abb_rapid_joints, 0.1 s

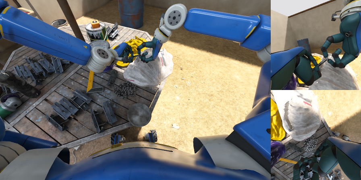R joints 78 64 -68 109 109 -65 169, 537 -48 302, 22 87 -44, -28 -37 -88, 2, tips 18 34 106, 18 58 108, 7 43 69. L joints 110 53 -119 125 3 -44 158, 555 -21 278, 23 -58 -78, -95 5 -32, 0, tips 18 -38 106, 19 -53 109, 7 -45 62. Torso joints 420. Camera 122 -5 636, 53 -4 -85, -7 -100 0
T_ROB_R: MoveAbsJ [77.8,64.4,-68.0,109.1,108.9,-65.3,168.7], vmax, fine, tool0;
T_ROB_R: g_MoveTo 2.0;
T_ROB_R: Set_thumb [17.7,33.5,106.4];
T_ROB_R: Set_index [18.4,57.6,107.8];
T_ROB_R: Set_middle [6.7,43.4,68.7];
T_ROB_L: MoveAbsJ [110.4,53.1,-119.1,125.2,2.9,-43.8,158.4], vmax, fine, tool0;
T_ROB_L: g_MoveTo 0.0;
T_ROB_L: Set_thumb [17.9,-37.5,106.5];
T_ROB_L: Set_index [19.1,-53.3,108.9];
T_ROB_L: Set_middle [6.7,-44.6,62.3];
Set_torso [420.4];

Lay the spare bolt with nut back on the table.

T_ROB_R: MoveAbsJ [77.7,64.4,-68.0,109.2,108.8,-65.2,168.7], vmax, fine, tool0;
T_ROB_R: g_MoveTo 3.9;
T_ROB_R: Set_thumb [17.7,31.5,106.4];
T_ROB_R: Set_index [18.3,59.7,107.9];
T_ROB_R: Set_middle [6.6,43.4,69.1];
T_ROB_L: MoveAbsJ [110.4,53.0,-119.1,125.2,3.1,-43.9,158.4], vmax, fine, tool0;
T_ROB_L: Set_thumb [19.5,-46.5,102.3];
T_ROB_L: Set_index [21.0,-44.1,102.7];
T_ROB_L: Set_middle [6.7,-44.7,62.2];
